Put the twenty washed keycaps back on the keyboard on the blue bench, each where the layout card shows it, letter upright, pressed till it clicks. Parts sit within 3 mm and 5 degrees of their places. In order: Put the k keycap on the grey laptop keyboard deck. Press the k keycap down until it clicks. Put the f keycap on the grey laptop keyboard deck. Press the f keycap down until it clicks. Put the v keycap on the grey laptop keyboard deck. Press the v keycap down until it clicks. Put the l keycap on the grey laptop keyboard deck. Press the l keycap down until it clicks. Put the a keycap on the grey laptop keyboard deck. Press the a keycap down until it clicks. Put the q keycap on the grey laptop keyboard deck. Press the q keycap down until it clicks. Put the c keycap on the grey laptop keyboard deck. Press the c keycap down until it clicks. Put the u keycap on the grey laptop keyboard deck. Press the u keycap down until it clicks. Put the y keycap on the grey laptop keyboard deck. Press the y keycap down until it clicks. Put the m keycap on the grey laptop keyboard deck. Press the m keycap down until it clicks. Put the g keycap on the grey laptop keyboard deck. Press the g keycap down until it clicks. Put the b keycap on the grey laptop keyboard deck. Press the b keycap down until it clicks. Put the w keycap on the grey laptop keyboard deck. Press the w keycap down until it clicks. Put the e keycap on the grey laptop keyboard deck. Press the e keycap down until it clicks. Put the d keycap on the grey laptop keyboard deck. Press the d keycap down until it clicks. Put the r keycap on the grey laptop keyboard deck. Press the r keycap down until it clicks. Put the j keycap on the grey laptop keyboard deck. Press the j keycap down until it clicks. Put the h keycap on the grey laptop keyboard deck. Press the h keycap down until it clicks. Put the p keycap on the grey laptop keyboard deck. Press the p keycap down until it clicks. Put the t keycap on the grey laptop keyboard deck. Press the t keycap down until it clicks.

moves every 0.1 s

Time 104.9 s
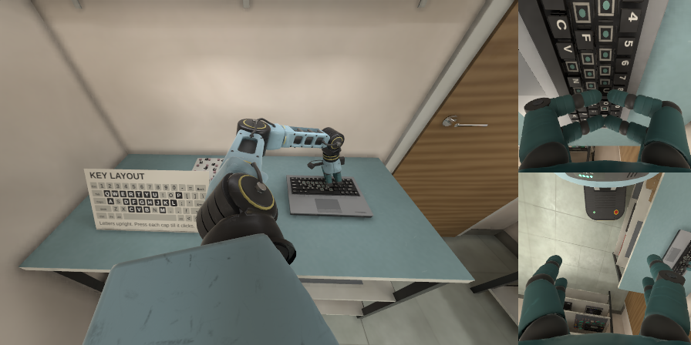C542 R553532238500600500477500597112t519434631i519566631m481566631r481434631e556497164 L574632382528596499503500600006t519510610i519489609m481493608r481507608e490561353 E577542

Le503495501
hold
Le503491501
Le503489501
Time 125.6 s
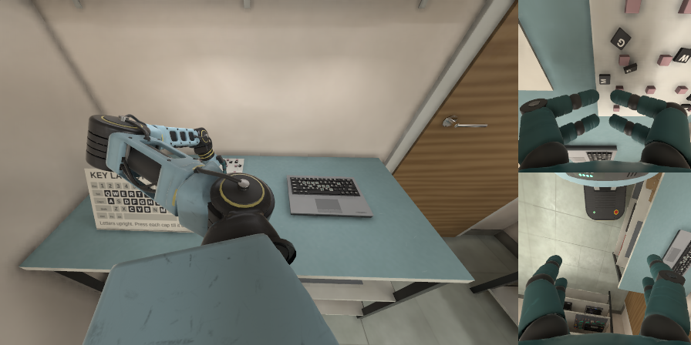C542 R554532238500600500477500597112t519434631i519566631m481566631r481434631e556497165 L454633385528596500502500600012t519514609i519486609m481486609r481514609e428543318 E577542

hold
hold
L501507499e503501506
L501515499e506499510
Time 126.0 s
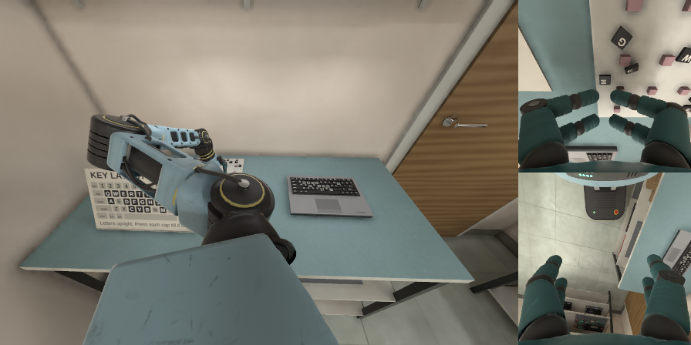C542 R554532238500600500477500597112t519434631i519566631m481566631r481434631e557497165 L454635385528596499503500600012t519514609i519486609m481486609r481514609e428543319 E577542

L501517499e507499511
L500513499e506500510
L499507499e505497507
L500503499t500495500i500505500m500505500r500495500e504497506
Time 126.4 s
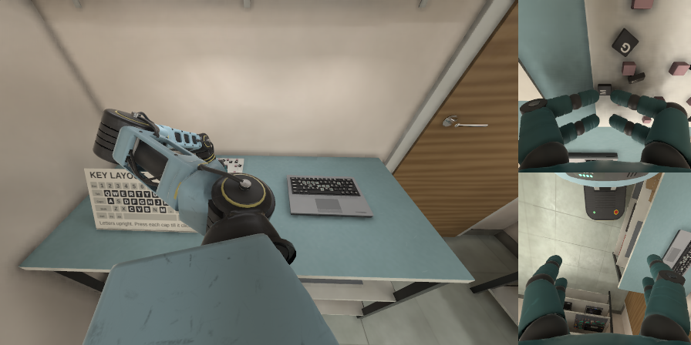C542 R554532238500600500477500597112t519434631i519566631m481566631r481434631e556497164 L454639385528596499502500600012t519514609i519486609m481486609r481514609e430543322 E577542

hold
Lt500495500i500505500m500505500r500495500
Lt500501500i500500499m500505500r500495500
Li500499500m500505500r500495500
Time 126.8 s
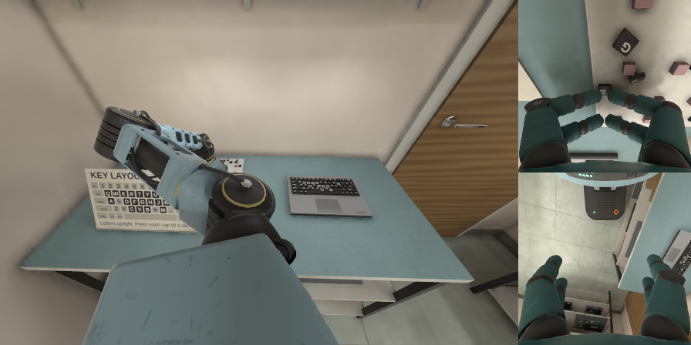C542 R554532238500600500477500597112t519434631i519566631m481566631r481434631e556497165 L454639385527596500502500600006t519511609i519489609m481492609r481508609e431542323 E577542

Lt500499499i500501499m500500499r500500499
Lt500497499i500504498m500502498r500499498
Lt500495498i500506497m500503496r500497496
Lt500496498
Lr500497498
hold
Lm500502499
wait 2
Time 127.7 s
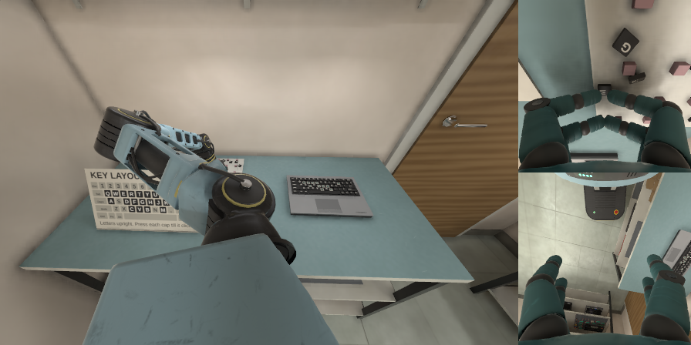C542 R554532238500600500477500597112t519434631i519566631m481566631r481434631e556497165 L454639385527596500502500600006t519510609i519489609m481493607r481506607e431542323 E577542

L500496499
L501491499
L505484498500504500500t500497498i500505497r500498499
L512479496500509500500t500498499i500504498m500501500r500500501
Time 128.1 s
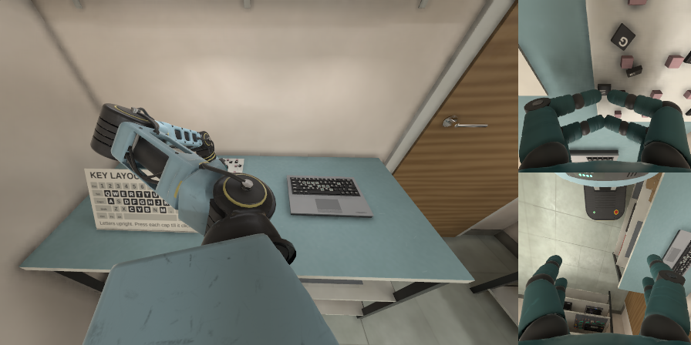C542 R554532238500600500477500597112t519434631i519566631m481566631r481434631e557497164 L455637384527596499503500600006t519510609i519489609m481493608r481506607e431540322 E577542

L527477492500520500500m500500501
L542477489500532500500m500501500
L558480486500544500500i500504497m500501499r500499499
L567484484499552500500t500497498i500505497m500502498r500498498e518502524
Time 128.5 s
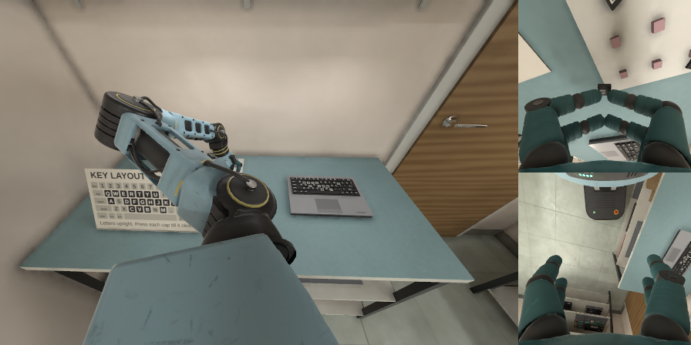C542 R554532238500600500477500597112t519434631i519566631m481566631r481434631e557497165 L471629381524596489544500590006t519510609i519489609m481493608r481507608e434536325 E577542

L572490484499557499500
L573495484499558499500i500506496m500503498r500497498
L572498485500558499500t500496498
L571499485500558500500
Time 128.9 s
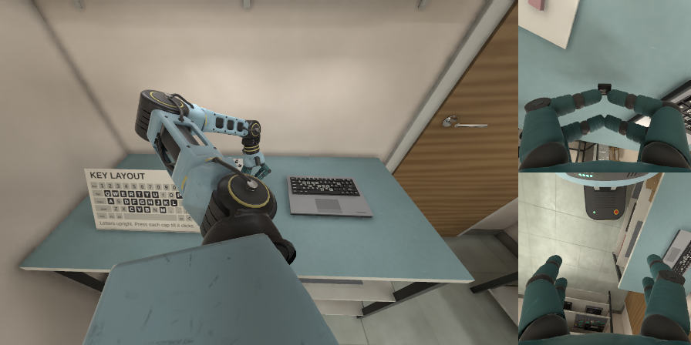C542 R554532238500600500477500597112t519434631i519566631m481566631r481434631e556497164 L496627375510596475592500539005t519510609i519489609m481494608r481506608e443539336 E577542

L570499487500558500500
L569499489500558499500
L569499492500558499500
L570499493500558499500
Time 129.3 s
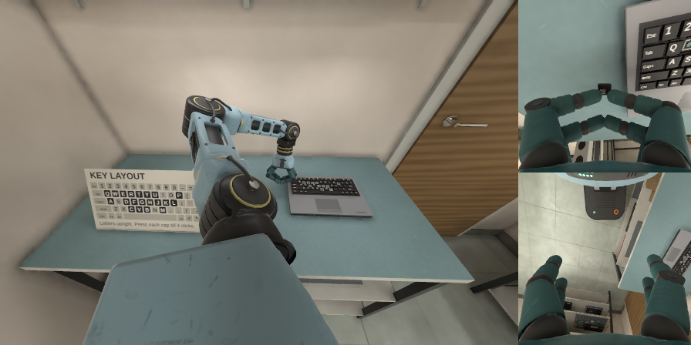C542 R554532238500600500477500597112t519434631i519566631m481566631r481434631e556497164 L520627372491596474595500469005t519510609i519489609m481494608r481506608e461545348 E577542

L571499495500558499500
L571500495501558500500
L573500497501558500500
L573500498501557499500e573522498
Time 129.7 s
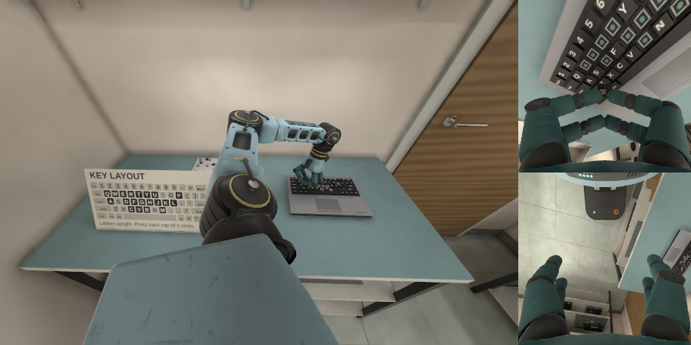C542 R554532238500600500477500597112t519434631i519566631m481566631r481434631e556497164 L545627372476596485552499414005t519510610i519489609m481494608r481506608e485556354 E577542

L568502499501552499500e570516492
L559505500502545499500
L542508500502533499500
L526510500502522499500
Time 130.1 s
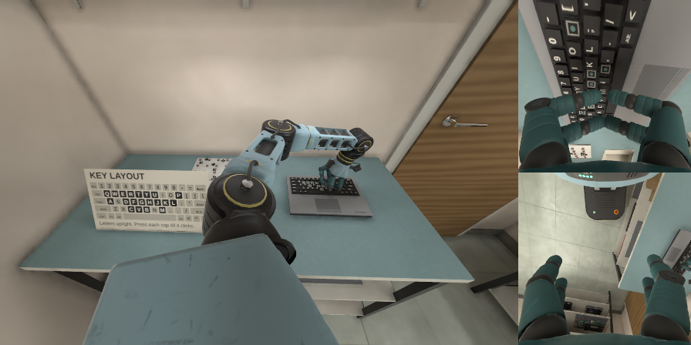C542 R553532238500600500477500597112t519434631i519566631m481566631r481434631e555497164 L564629372472596498503499400005t519510610i519489609m481494608r481506608e506561351 E577542

L512510500
L504509501
Lt500497498i500504497m500501499r500499499
Lt500498499i500503498m500500499r500501500
